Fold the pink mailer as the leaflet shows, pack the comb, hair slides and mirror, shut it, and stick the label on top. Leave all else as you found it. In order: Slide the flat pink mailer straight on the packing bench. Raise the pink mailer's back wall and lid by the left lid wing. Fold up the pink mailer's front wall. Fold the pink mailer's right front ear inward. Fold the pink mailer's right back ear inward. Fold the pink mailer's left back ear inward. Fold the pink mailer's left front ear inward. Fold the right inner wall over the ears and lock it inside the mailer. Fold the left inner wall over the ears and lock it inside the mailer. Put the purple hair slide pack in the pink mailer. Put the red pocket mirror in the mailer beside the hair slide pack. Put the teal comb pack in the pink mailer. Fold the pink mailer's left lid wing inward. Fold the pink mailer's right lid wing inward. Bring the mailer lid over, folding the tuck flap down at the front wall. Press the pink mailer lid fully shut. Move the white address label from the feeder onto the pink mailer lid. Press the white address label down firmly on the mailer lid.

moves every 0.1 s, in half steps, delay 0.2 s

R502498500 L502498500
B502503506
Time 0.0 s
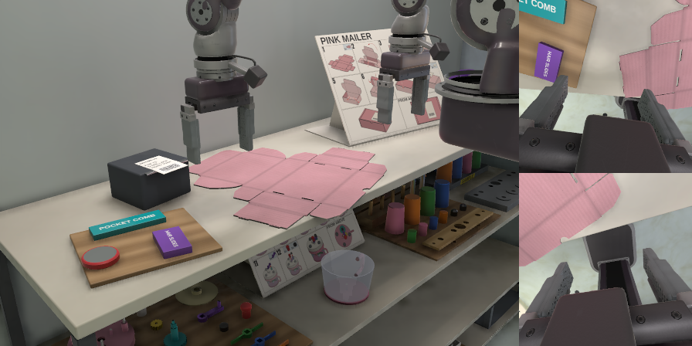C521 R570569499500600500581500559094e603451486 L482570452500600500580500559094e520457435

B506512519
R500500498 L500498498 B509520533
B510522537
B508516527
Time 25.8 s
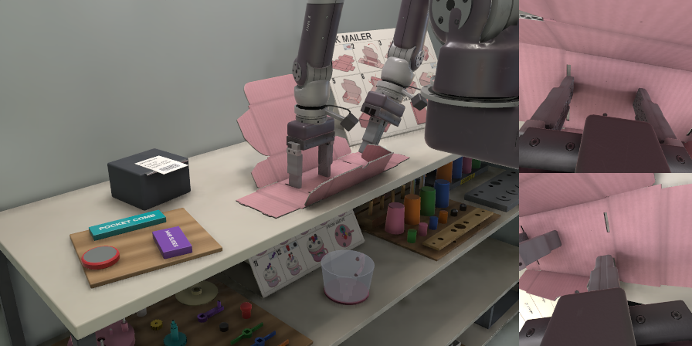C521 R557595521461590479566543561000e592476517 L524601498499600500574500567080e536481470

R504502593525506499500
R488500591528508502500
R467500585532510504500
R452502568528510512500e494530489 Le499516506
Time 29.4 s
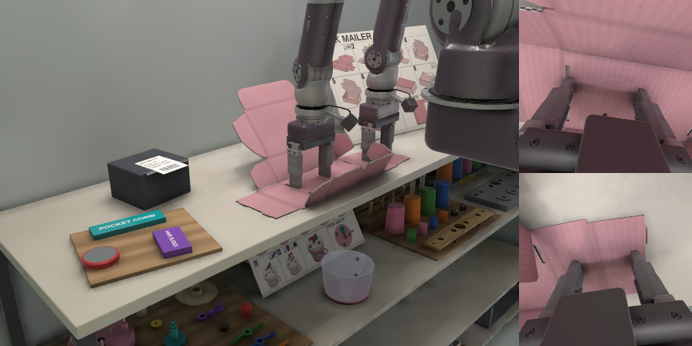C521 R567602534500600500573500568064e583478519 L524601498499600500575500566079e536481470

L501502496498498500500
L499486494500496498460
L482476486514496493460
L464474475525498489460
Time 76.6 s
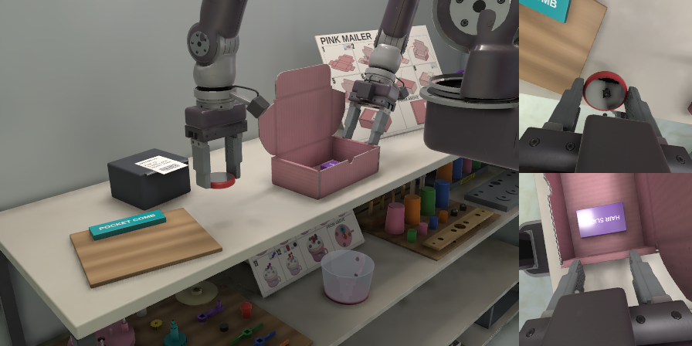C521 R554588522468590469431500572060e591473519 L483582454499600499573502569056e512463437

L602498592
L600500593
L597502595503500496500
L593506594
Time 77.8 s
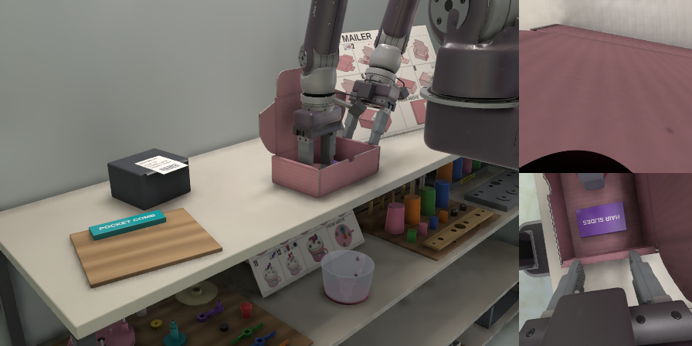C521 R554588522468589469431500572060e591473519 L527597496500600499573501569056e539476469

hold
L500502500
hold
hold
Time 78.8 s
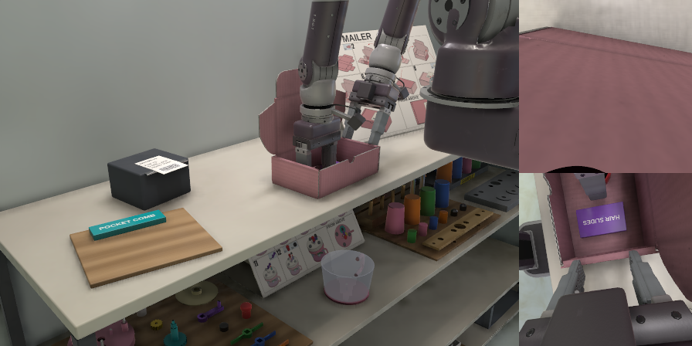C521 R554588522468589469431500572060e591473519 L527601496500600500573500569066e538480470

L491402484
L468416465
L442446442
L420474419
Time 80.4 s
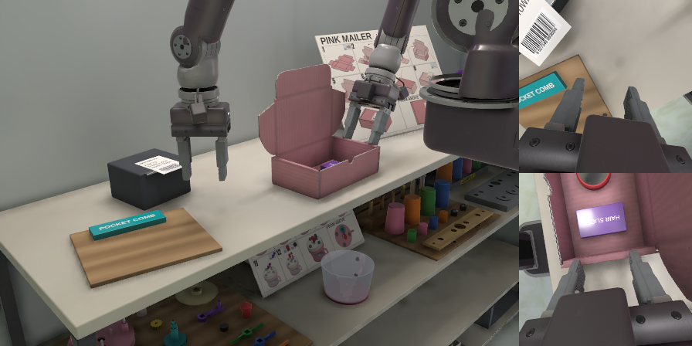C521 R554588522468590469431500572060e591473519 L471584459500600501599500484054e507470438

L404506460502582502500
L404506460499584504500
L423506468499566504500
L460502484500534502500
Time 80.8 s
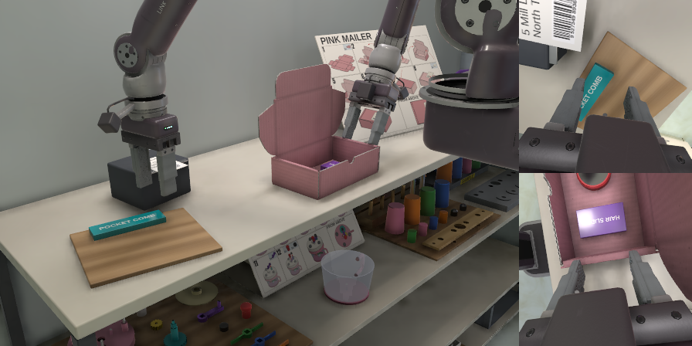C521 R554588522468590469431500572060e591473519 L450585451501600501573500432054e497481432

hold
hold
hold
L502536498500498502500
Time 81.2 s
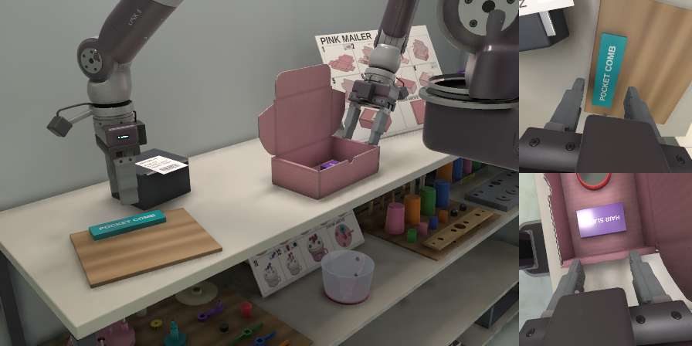C521 R554588522468590469431500572060e591473519 L440586447501600500549500413054e493488429

L503570496500496502500
L503568496
L500540498500498502497
L502518500500500502496
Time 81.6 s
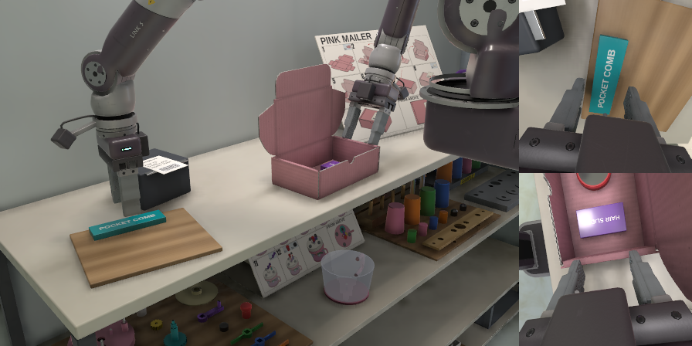C521 R554588522468590469431500572060e591473519 L440593447500600500550500414054e492493429

L502510500
L502504502500500500497
L502500500
L502498500500500502497
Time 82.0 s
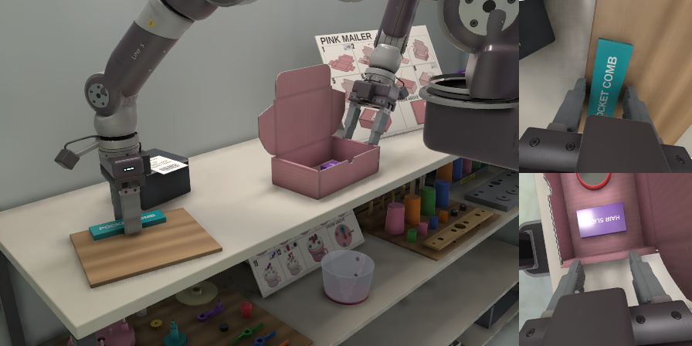C521 R554588522468590469431500572060e591473519 L440599446499600500551500414050e491497430

hold
L502498500500500500497
hold
L502498500500500500497
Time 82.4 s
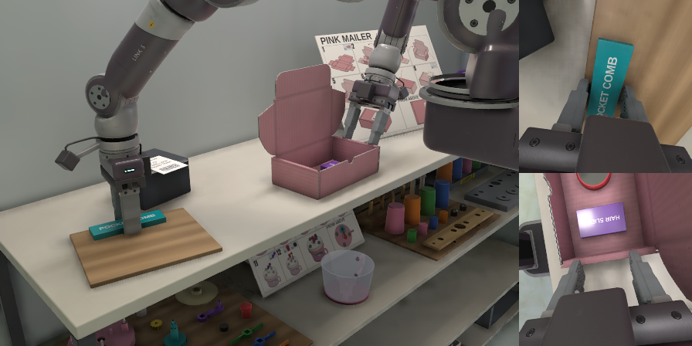C521 R554588522468590469431500572060e591473519 L440600446499600500551500414044e491497430

hold
L504498503500500500497
hold
L502498500
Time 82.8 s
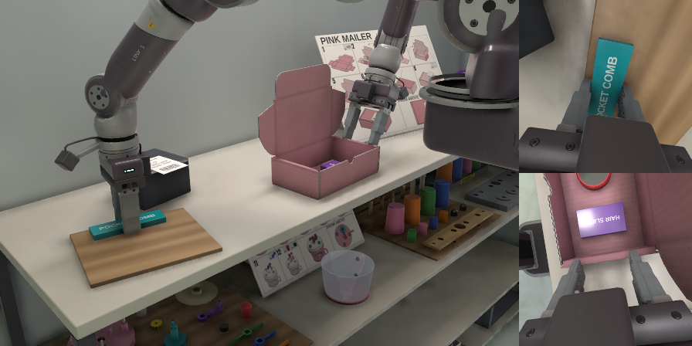C521 R554588522468590469431500572060e591473519 L440600446499600500551500414038e491498430

L502496500
L502490500500500500497
L502480500500500500496
L502462500500500500508
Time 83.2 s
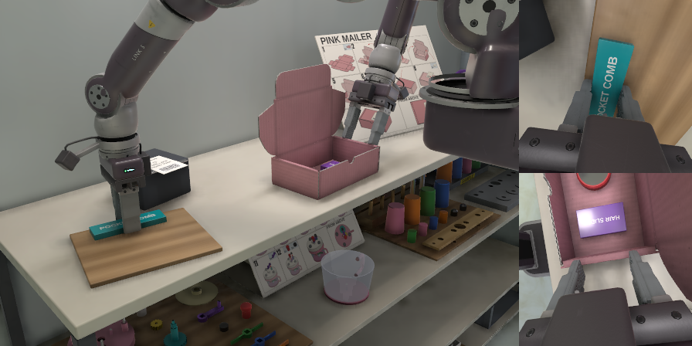C521 R554588522468590469431500572060e591473519 L440599446499600500551500414035e491497430

L502450500
L502462500
hold
hold
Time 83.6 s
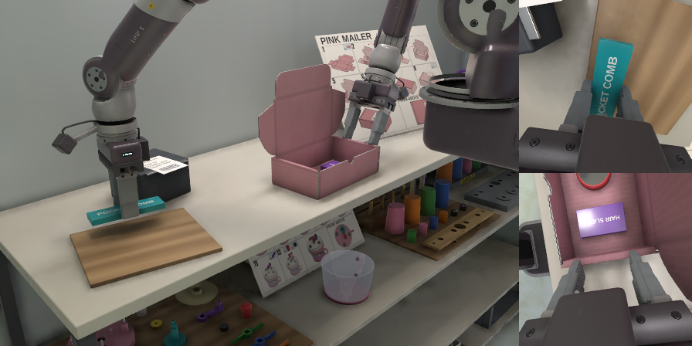C521 R554588522468590469431500572060e591473519 L440592446499600500551501414035e492492429

L502498502
hold
hold
L502498500
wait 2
L553482513500494500500
L603466527500488500500
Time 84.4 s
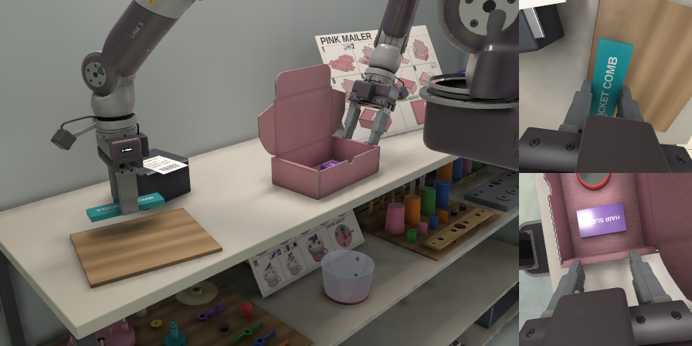C521 R554588522468590469431500572060e591473519 L440591446499600500551500414035e493491429

L630458534500484500500
L633462537500484498500
L631472540501486496500
L628482544499486496500
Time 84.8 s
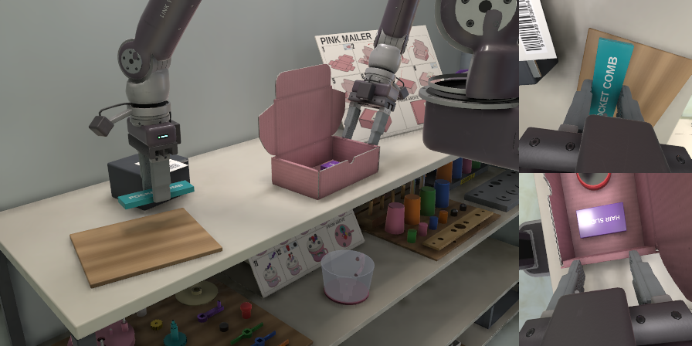C521 R554588522468590469431500572060e591473519 L457586451498600500557501418035e500476433

L629490548498486498500
L628492552500488498500
Re496508497 L622496563500490498500e557474552
Re497508495 L614498574e556484558
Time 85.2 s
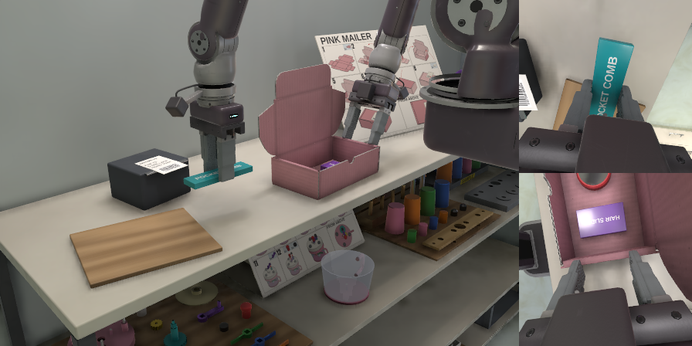C521 R554588522468590469431500572060e591473519 L483582460499600500565501424035e514465440

L607500585
L604502590503498496500
L604502594
L600502593
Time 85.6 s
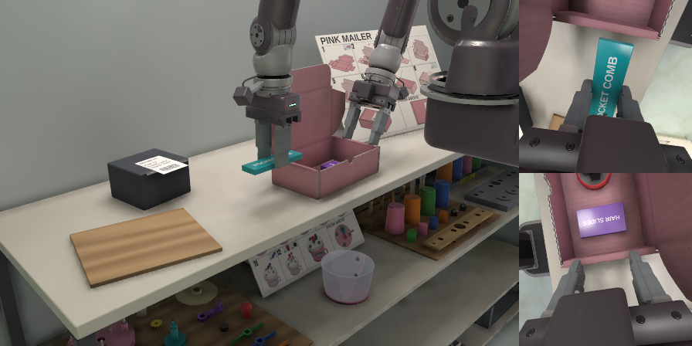C521 R554588522468590469431500572060e591473519 L507581474499600499569500427035e527461451

L593510588
L580522577
L556546556
L532562535
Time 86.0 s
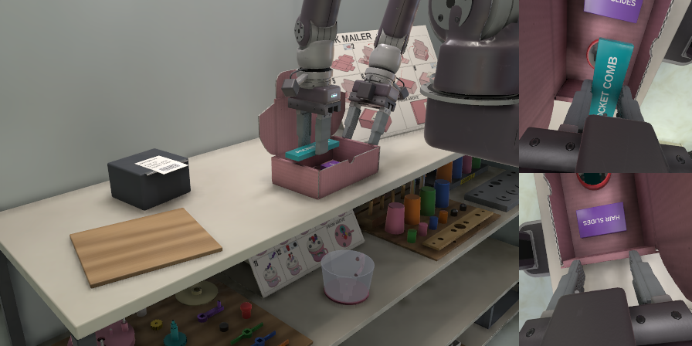C521 R554588522468589469431500572060e591473519 L527583493499600500569500428035e541464462

L513560517
L505544505
L502528498
L500516498
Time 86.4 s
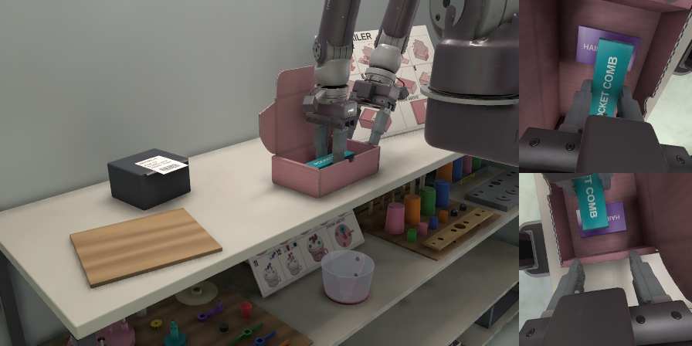C521 R554588522468589469431500572060e591473519 L535593501500600500569500428035e545474470

L500506500
hold
hold
hold
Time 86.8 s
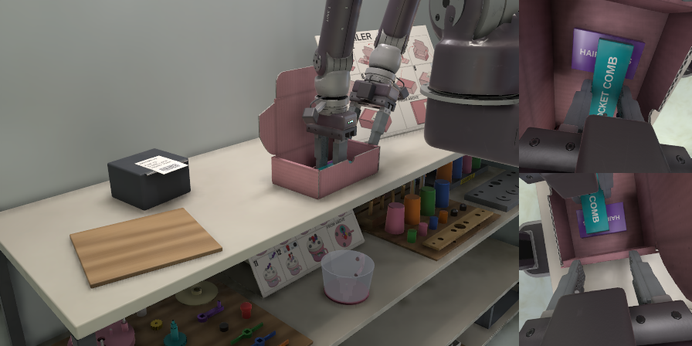C521 R554588522468589469431500572060e591473519 L535598501500600500569500428035e544478472

hold
hold
L498500498
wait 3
L500500500500500500513
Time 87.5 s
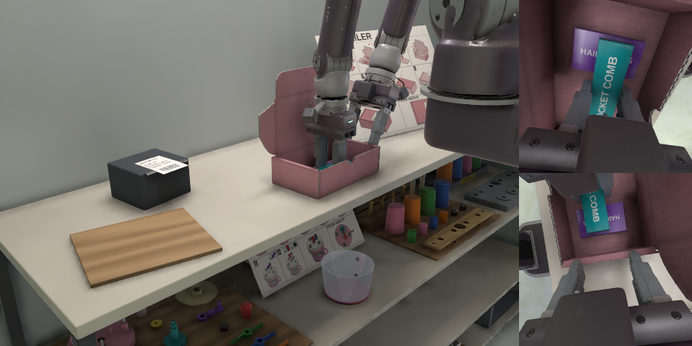C521 R554588522468589469431500572060e591473519 L535598501500600500569500428035e544478472

hold
hold
hold
L500476498
L501436494
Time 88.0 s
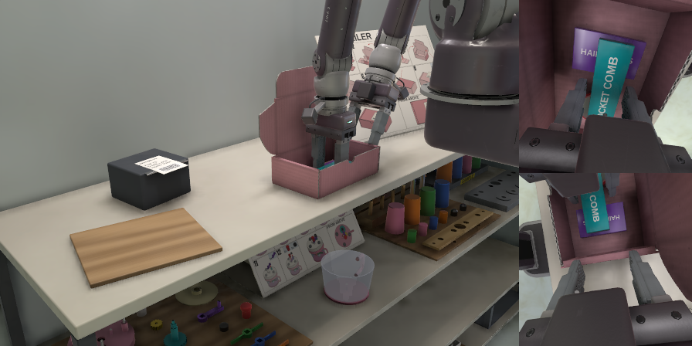C521 R554588522468589469431500572060e592473519 L535598501500600500569500428048e544478472

L491416484500500500490
L471426472
L448448455500500498500
L428468443503500496500
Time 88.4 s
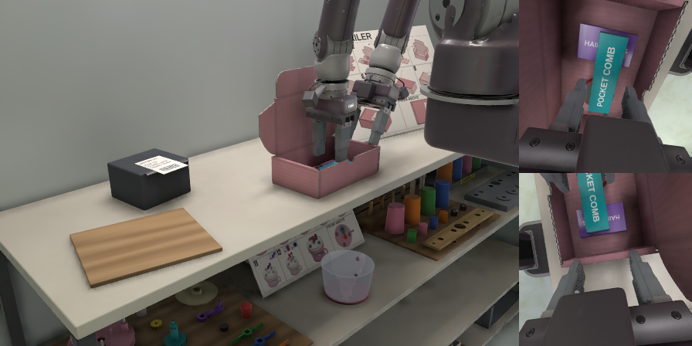C521 R554588522468589469431500572060e591473519 L534587500500600501569501428042e545469467

L417480434503500495500
L416482432503500495500
L413482438
L409482445500500500500
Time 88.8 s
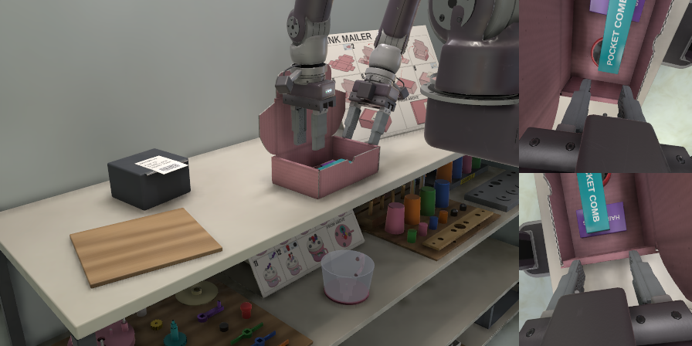C521 R554588522468589469431500572060e591473519 L520579489503600503569500428038e536461457

R502514498 L408484471
R503516496 L409488508
R502518498 L410492541
L418494565
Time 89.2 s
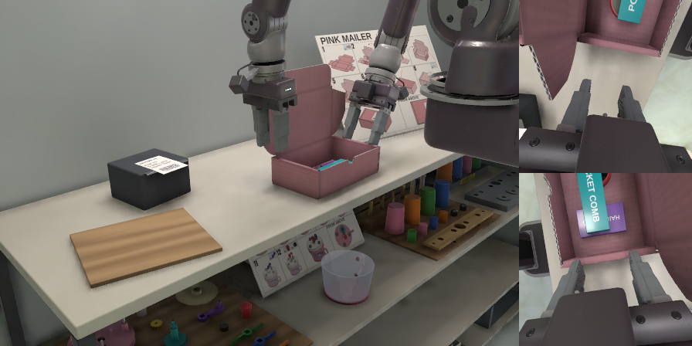C521 R554588522468589469431500572060e591473519 L502576479505600505569500428038e525460449

L442498574502500498500
L484500572510500492500
L507502555512500490500
L509500528
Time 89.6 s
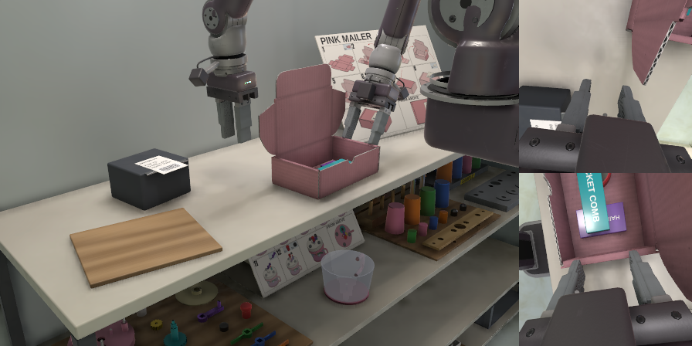C521 R554588522468589469431500572060e592473519 L486574490505600504569499428038e518469453

hold
L502500502
hold
L515502499502500498500
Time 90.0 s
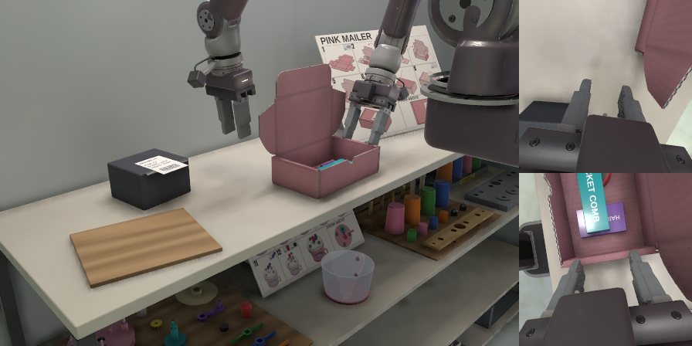C521 R554588522467589469431500572060e592473519 L486574497510599510569500428038e517472455

L536506493505500495500
L547506487505500493500
L544504482508500491500
L540500484511500488500
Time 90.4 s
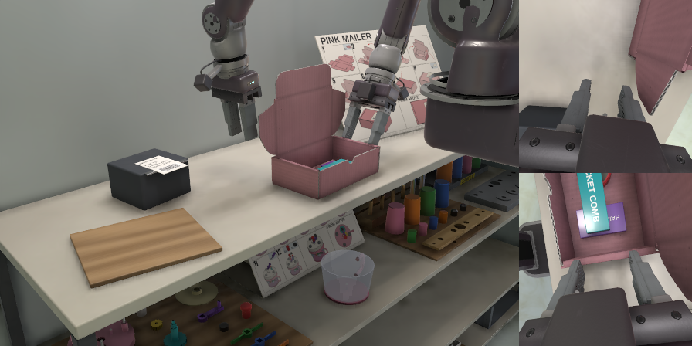C521 R554588522468589469431500572060e592473519 L491576496512599512569500428038e518471454

L540498492513500486500
R501518496 L542492502513500484500
L543486511514500482500
R501518496 L541474518516500483500
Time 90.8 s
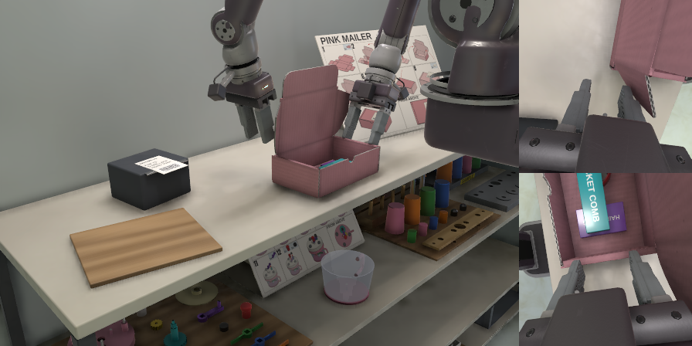C521 R554588522468589469431500572060e592473519 L500576494520596520569500428038e519467451

L538464522515500485500
L531462529513500484500
L525468536513502484500
L518478534511500488470
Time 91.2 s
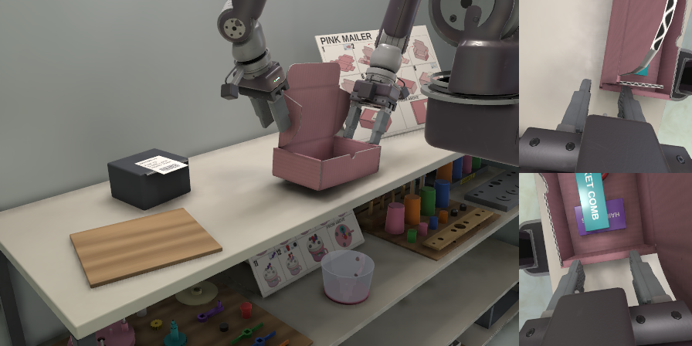C521 R555588523468590469431500572060e592473519 L508570498530591529569500428038e521465449

hold
L503498505
L502502500502500498497
hold
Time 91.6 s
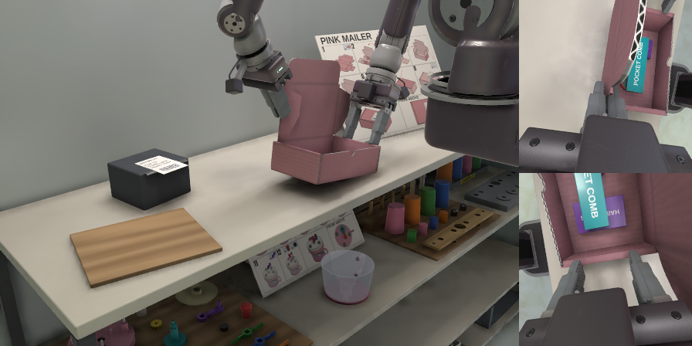C521 R555588523468590470431500573060e592473519 L511566503536587534569500428006e521464450

L502500502500500500503
L500500502500498500539
L498502500
R500510492 L491502486
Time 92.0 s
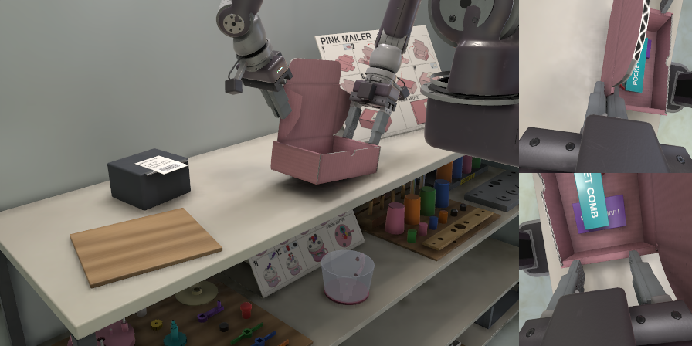C521 R555588523468590470431500573060e592473519 L511566503537587534568500427021e521464450

R500498492 L484500468
R512480513510500490478 L475498454
R530458553525500475500 L464500446500500502500
R528444585536498464500 L477514442497500505516
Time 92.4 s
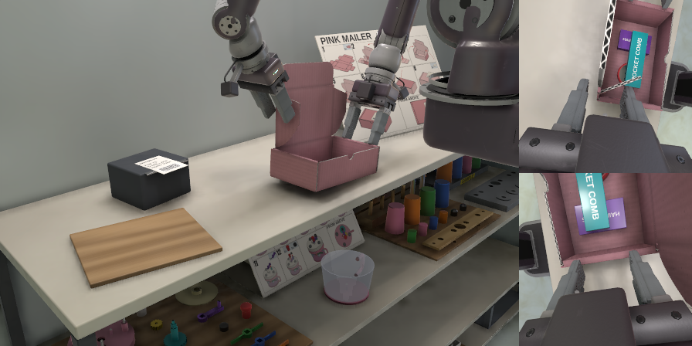C521 R554588522469590470431501573060e592473518 L508566499536587534569500428043e520464448

R501444596536500460500 L511536443495500505500
R468456598531502469500e482494488 L537554448493500505500e498504502
R442472595520502482500e468536506 L544560456495500505500
R429486569505500495500e468550516 L543562470495500505500
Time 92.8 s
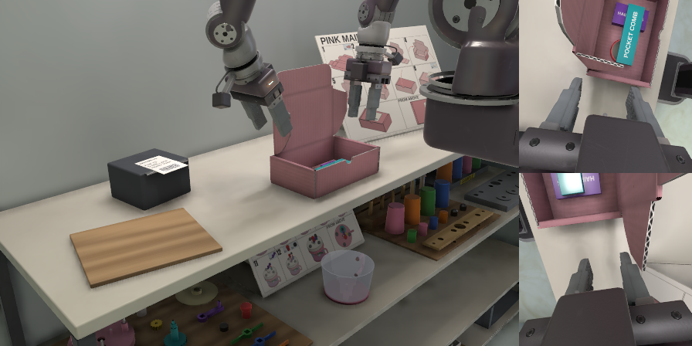C521 R557577539491599491431501572038e591464515 L506571488534588533569500428059e518463443

R431494527492500509500 L538562493
R449498500491502513500 L528554504
R475498495495502507500 L516538503
L506524499
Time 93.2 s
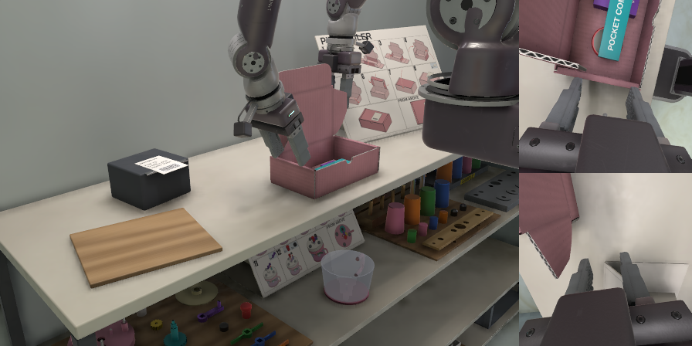C521 R543575551492599492431501572038e586472517 L514584483532590530569500428059e517468446

R500498498500500502500 L504518501
L504520501
hold
hold
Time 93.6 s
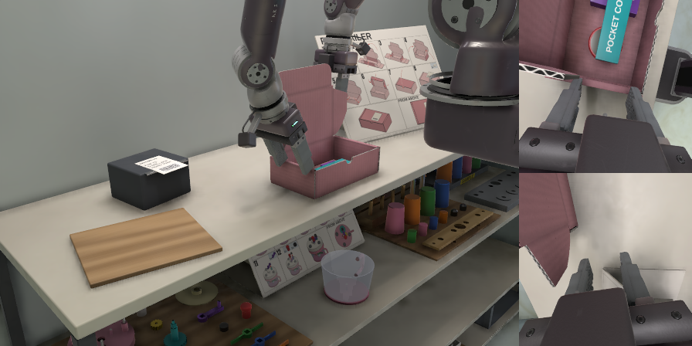C521 R541575550490599490431500572038e585473518 L515588484533589530569499428059e517472448

hold
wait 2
R500498498
R501498496
hold
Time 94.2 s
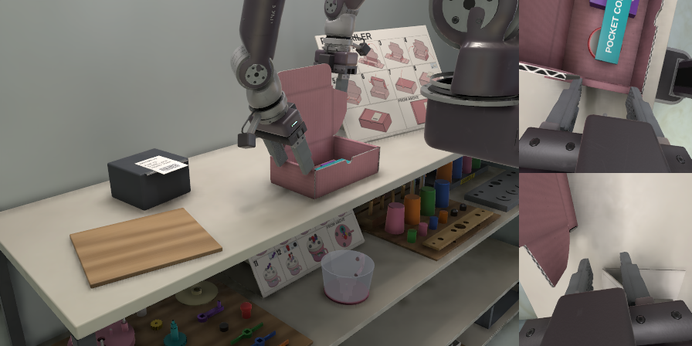C521 R541575550490599490431500572038e585473518 L515588484534589530569498428059e516473448

hold
hold
R506502481497504504500
R513506464495508505500
R519506457492506509500
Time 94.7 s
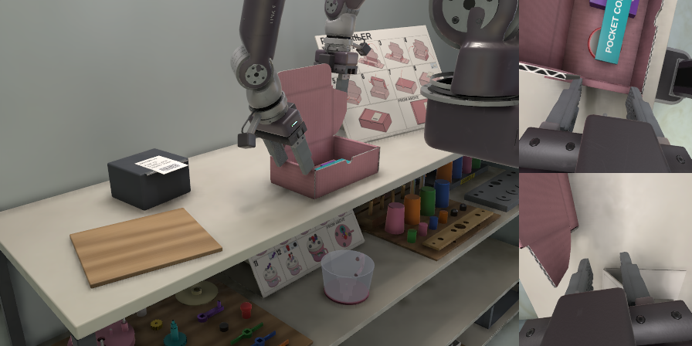C521 R541575550490599490431500572038e585473518 L515588484534589530569498428059e516473448

R520502459490502510500
R512498460489500512500
R502496460487500514500
R490490457485500515500 L504520501
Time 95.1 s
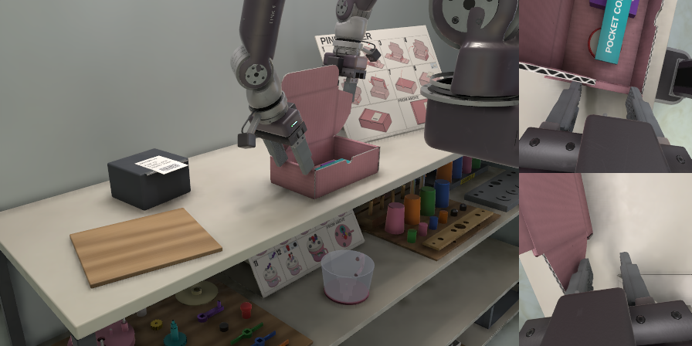C521 R544576542484598486434500575038e587469516 L515588484534589530569498428059e516473448

R482480456482500517500 L504520501
R475468460484500517500
R472462466485500515500
R465464473485500515500
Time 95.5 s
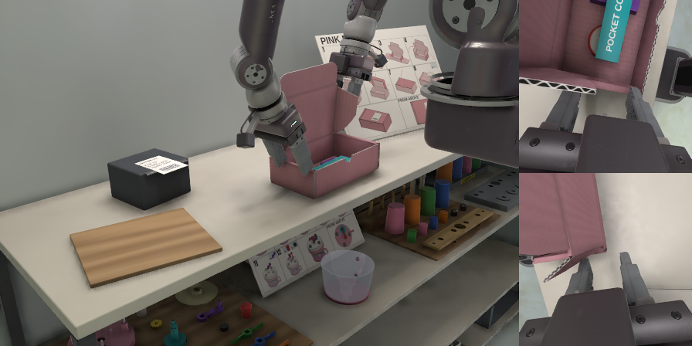C521 R543574534474594477434499575038e589466515 L515588483534589530569498427059e516473448

R459470482487500514470
R471482490490500508500
hold
R496500499500500502497
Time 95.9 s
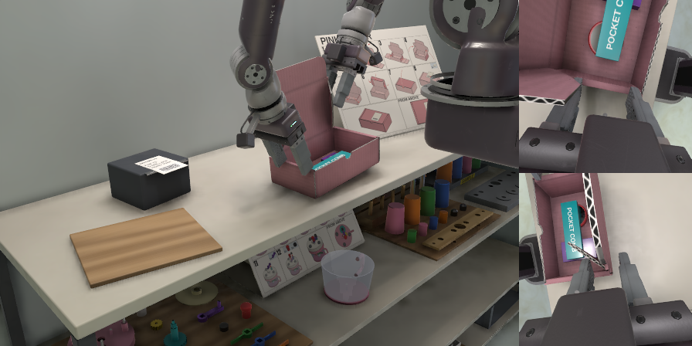C521 R536567528464588469434500575021e590464514 L515588483533589530569498428059e516473448

hold
R498500502500502502500
R498500502500502502537
R499500504
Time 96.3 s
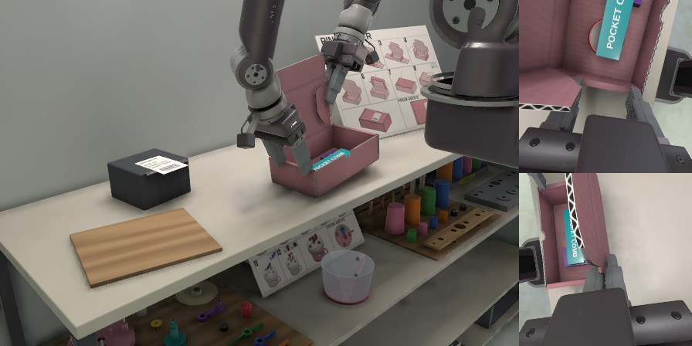C521 R535566527464587467433500574007e589465514 L515588483533589530570498428059e516473448

R505502507
R524502511 L509522506
R540500516 L511526506
R551500529
